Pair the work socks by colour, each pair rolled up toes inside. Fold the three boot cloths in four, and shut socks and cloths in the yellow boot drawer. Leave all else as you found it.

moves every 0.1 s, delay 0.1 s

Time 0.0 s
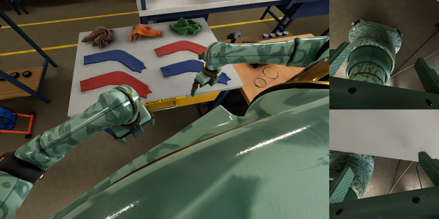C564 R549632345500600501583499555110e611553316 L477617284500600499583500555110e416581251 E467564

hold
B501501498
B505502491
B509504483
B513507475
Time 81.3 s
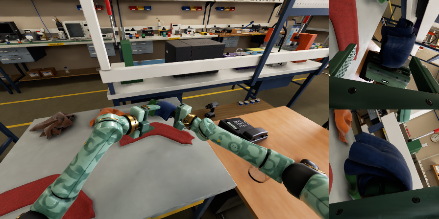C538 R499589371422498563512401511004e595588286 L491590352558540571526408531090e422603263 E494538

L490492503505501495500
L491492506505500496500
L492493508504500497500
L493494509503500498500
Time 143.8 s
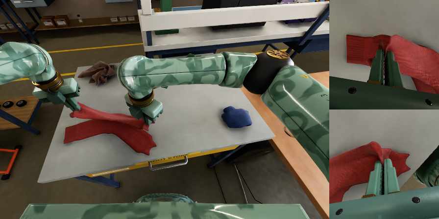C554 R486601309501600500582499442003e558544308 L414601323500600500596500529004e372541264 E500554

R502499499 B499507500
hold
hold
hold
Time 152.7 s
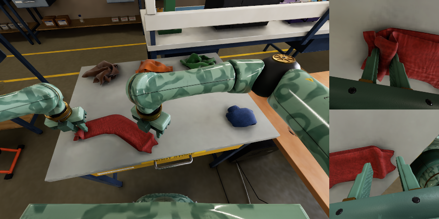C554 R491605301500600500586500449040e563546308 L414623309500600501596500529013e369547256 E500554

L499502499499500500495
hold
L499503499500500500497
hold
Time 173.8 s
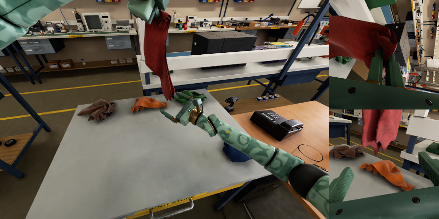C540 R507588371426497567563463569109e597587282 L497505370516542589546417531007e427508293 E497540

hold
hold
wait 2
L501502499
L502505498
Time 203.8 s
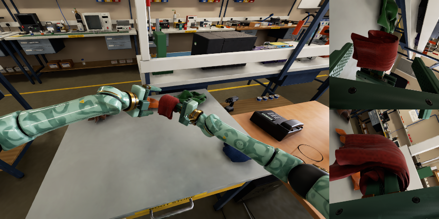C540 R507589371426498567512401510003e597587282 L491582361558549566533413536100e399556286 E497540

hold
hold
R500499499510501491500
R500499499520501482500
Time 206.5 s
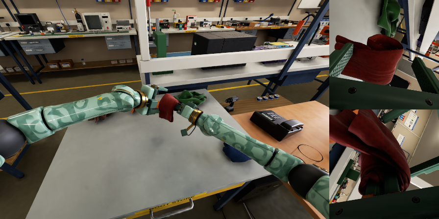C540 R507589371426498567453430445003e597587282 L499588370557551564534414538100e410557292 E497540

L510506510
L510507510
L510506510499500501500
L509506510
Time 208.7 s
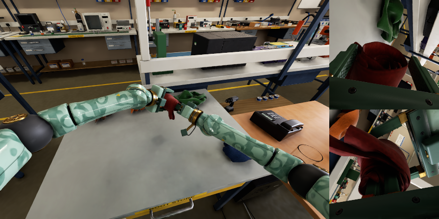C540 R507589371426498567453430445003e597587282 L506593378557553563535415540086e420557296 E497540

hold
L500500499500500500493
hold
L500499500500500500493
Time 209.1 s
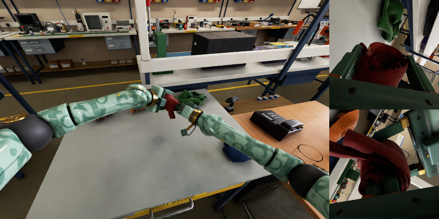C540 R507589371426498567453430445003e597587282 L506593378557553563535415540072e420557296 E497540

L500499500
L500499499500500500493
hold
L500499499500500500493
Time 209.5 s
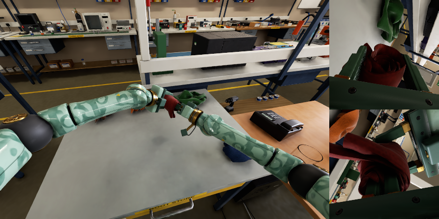C540 R507589371426498567453430445003e597587282 L506593378557553563535415540058e420557296 E497540

hold
L501499500500500500493
hold
L500499499500500500493
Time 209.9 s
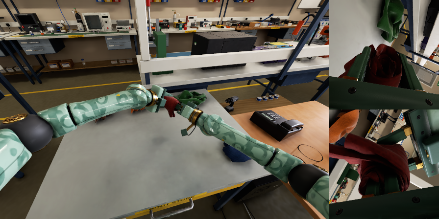C540 R507589371426497567453430445003e597587282 L507593378557553563535415540045e421557296 E497540

hold
L500499499500500500493
hold
L501498500500500499493
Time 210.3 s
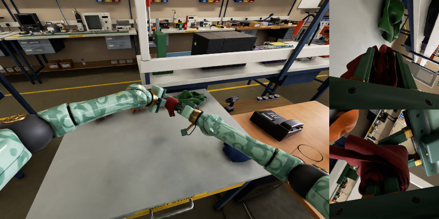C540 R507588371426497567453430445003e597587282 L506593378556554563536416540033e421557296 E497540

hold
L501498499501500500493
hold
L502498499500500499493
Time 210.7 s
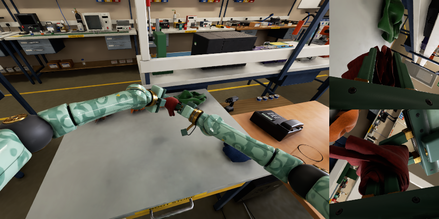C540 R507588371426497567453431445003e597587282 L506593378556553563536415540026e420557296 E497540

hold
hold
hold
L502497499500500500493
hold
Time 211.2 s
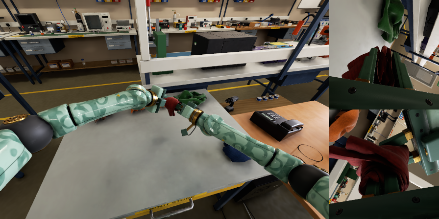C540 R507588371426497567453431445003e597588281 L506593378556553563535415540024e420557296 E497540

hold
hold
L502498499500501499493
hold
hold
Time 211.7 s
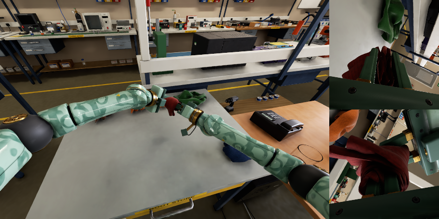C540 R507588371426497567453431445003e597588281 L506593378556554563536416540022e421557296 E497540

R498501499506500494510
R498501499512500489505
R499501499513500487500 L502498498500500500492
R499500499513500487500
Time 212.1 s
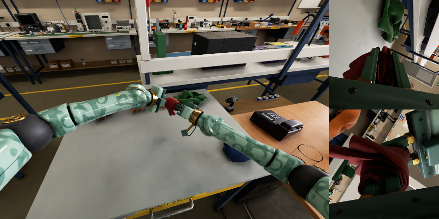C540 R507589371426497567448440440005e597588281 L506593378556553563535415540021e421557296 E497540

R499500499514500487500
R499500499514500487500
R499500500514500487500 L501498498500500499493
R499499500514500487500
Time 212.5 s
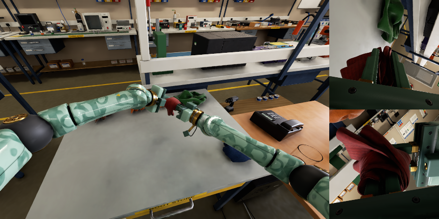C540 R507589371426497567437467429005e598588281 L506593378556553563535415540017e420557296 E497540

R499500499514500487500 L502499498
R500499500514501487500
R500499500514501488500 L502500498500501500493
R499499500514500488500
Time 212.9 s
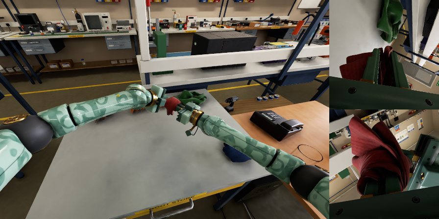C540 R508589371426497567433494426006e598587281 L506593378556553564535415539015e420558296 E497540

R499499500514500487500 L501500498
R499498499513500488500 L501499498499500500492
R500498499508500493500
R501499498503500497500 L501500498500500501495
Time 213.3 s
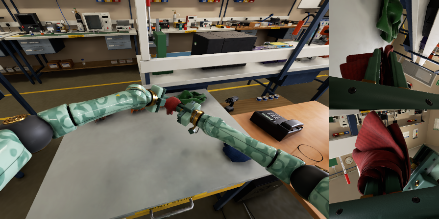C540 R508589370426498567434517427006e598587281 L506593378557552563535415539013e420557296 E497540

R501499497
R502498498 L501500499
R502499497 L501500499499500500500
R502499497
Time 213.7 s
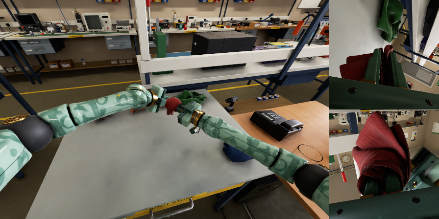C540 R508589370426498567434521428006e600586281 L507593378556553564535415539013e420558296 E497540

R502499497
R502499497
R502499497
hold
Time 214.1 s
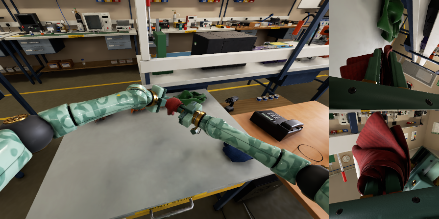C540 R509589369426498567434521428006e601586280 L507593378557553563535415540012e421557296 E497540

hold
hold
R501499499506500495500
R501499498512500490500
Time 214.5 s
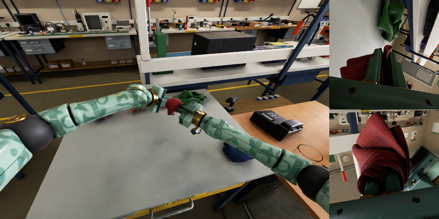C540 R509589369426498567434522428006e601586280 L507593378557553563535415540012e421557296 E497540

R501499498514501488500e503497501
R501500498514501487500e506490505
R502500499514500487500e505491504
R501500498514500488500
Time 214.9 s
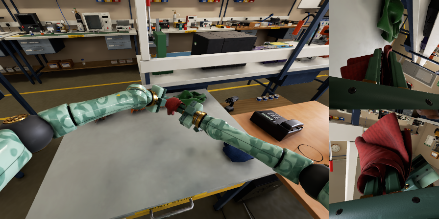C540 R510589368426498567442551437007e602584281 L507593378556553563535415540012e421557296 E497540

R501499498514501488500e503495502
R501499498513501488500
R502499498508500492500
R503499496
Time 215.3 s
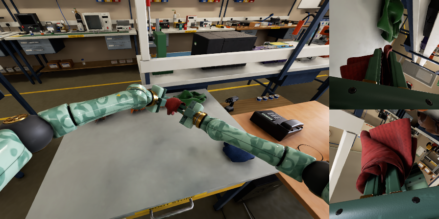C540 R511589368426497567451570448007e604582281 L507593378557553563535415540012e421557296 E497540

R504499495
R503499496
R503499496
R504499496e506495499
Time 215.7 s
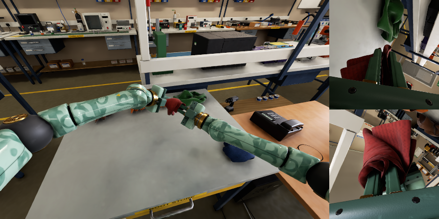C540 R512589366426497567451570448007e605582280 L507593378556553563535415540012e421557296 E497540

R504500496e506495499
R503499496 Le500496501
hold
hold
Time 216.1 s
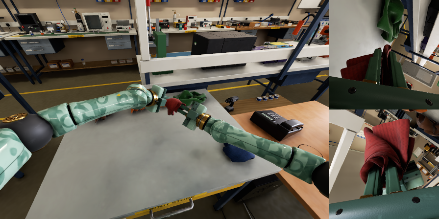C540 R513589365426497567451570448007e607580280 L507593378556553563535415540012e421556296 E497540

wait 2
R502499497
R505499495
R506500494
R506499493
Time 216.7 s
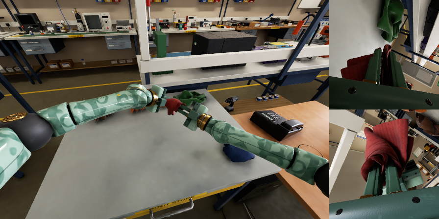C540 R514589364426498567451570448007e608580279 L507593378556553563535415540012e421556296 E497540

R507499493
R508500492
R509500490
R509500490
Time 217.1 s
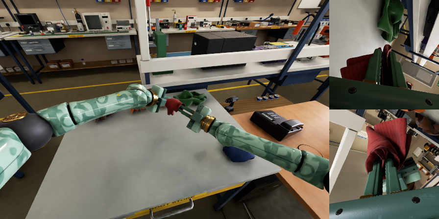C540 R518589361426498567451570448007e612579275 L507593378556553563535415540012e421556296 E497540

R509499490
R510499490
R508499491
R506499493
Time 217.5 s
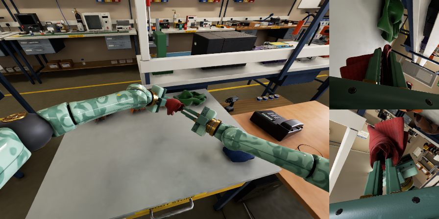C540 R522589357426498567451570448007e616578273 L507593378556553563535415540012e421556296 E497540

R504500496
hold
hold
R499499500
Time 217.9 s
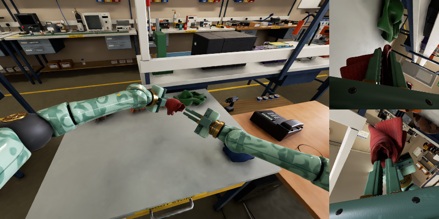C540 R524589356426498567451570448007e617577271 L507593378556553563535415540012e421556296 E497540

hold
R500499500500500500521
R500499500
R499498501
R498498503
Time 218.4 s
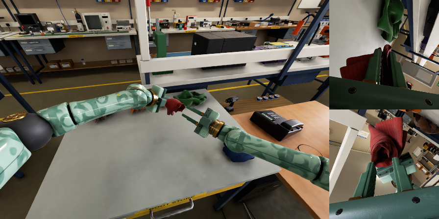C540 R524589356426498567451570448028e617577271 L507593378556553563535415540012e421556296 E497540

R496499504
R495500504
R495499504
R494499505
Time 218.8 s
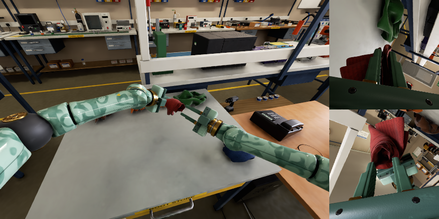C540 R522589358426498567451570448028e615578273 L507593378556553563535415540012e421556296 E497540

R494499505
R494499505
R494499505
R495499505
